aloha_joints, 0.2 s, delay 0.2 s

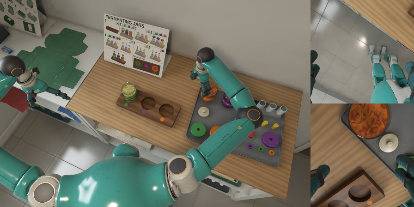R joints 74 83 -52 91 -84 98 6, 468 -407 172, 0 0 -100, -93 -37 0, 99, tips 0 -58 146, 12 58 146, -12 58 147. L joints 113 80 -69 102 -63 109 -38, 397 272 340, 0 0 -100, 0 -100 0, 126, tips 0 75 145, 12 -74 147, -12 -74 147. Torso joints 479. Base. Camera -73 -181 1088, 46 1 -89, -11 -99 -7
[1.974, 1.405, -1.202, 1.780, -1.092, 1.894, -0.659, 1.00, 0.000, 0.075, 0.145, 0.012, -0.074, 0.147, -0.012, -0.074, 0.147, 1.300, 1.441, -0.912, 1.594, -1.468, 1.712, 0.102, 0.79, 0.000, -0.058, 0.146, 0.012, 0.058, 0.146, -0.012, 0.058, 0.147, 0.479, 0.000, 0.000, 0.000]

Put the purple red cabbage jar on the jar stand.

[1.974, 1.404, -1.202, 1.779, -1.092, 1.894, -0.659, 1.00, 0.000, 0.075, 0.145, 0.012, -0.074, 0.147, -0.012, -0.074, 0.147, 1.210, 1.577, -0.894, 1.442, -1.444, 1.683, -0.184, 0.79, 0.000, -0.059, 0.146, 0.012, 0.058, 0.147, -0.012, 0.058, 0.147, 0.479, 0.000, 0.000, 0.000]
